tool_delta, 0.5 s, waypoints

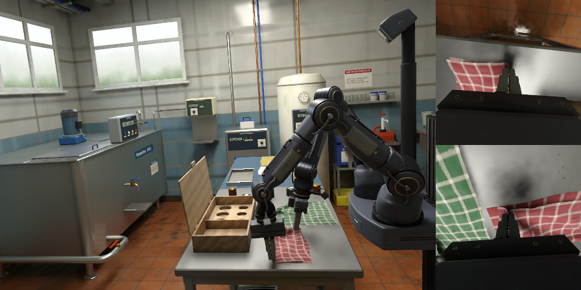R 265 547 1325, -20 98 4, -15 1 -99, 2. L 135 552 1103, 8 100 -1, -98 8 16, 2. Base. Camera 1433, -1 15 99, 100 8 0

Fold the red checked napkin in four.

R502499502500500500524 L500501498500500500515 B500500500
